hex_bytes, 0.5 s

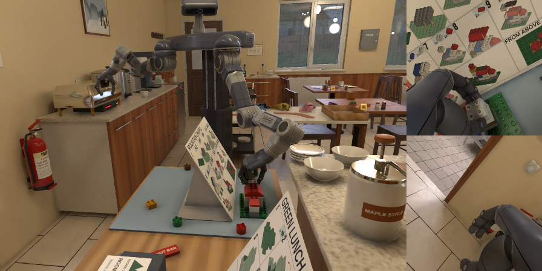R -533 188 1492, 0 100 0, -99 0 -13, 42, tips 14 18 124, 23 75 125, 6 75 125, -10 40 66, -21 39 60. L 171 455 917, 1 99 12, 100 0 -9, 25, tips 15 -27 124, 24 -67 125, 7 -68 125, -10 -43 56, -22 -42 51. Base. Camera 548, -1 29 96, 100 3 0

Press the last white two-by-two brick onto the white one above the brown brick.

7F68088048008008008E48008008008008008008008008008008008008008008007FB7FE86D800800800E37800800800800800800800800800800800800800800800800800800
